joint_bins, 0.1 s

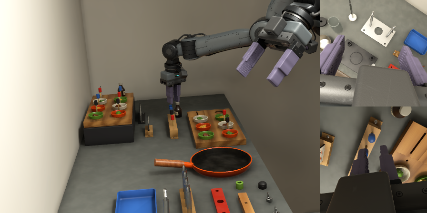R joints 21 13 27 59 7 -79 26, 499 -539 104, 5 -8 -100, -89 -46 0, 23. L joints -2 1 17 137 4 -90 -2, 463 383 420, 67 22 -71, 31 -95 0, 94. Torso joints 630. Base. Camera 792 1320 673, -12 -95 -30, -99 15 -7

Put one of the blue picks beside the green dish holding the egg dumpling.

129 128 128 126 128 129 128 63 128 128 128 128 128 128 128 255 128 128 128 128
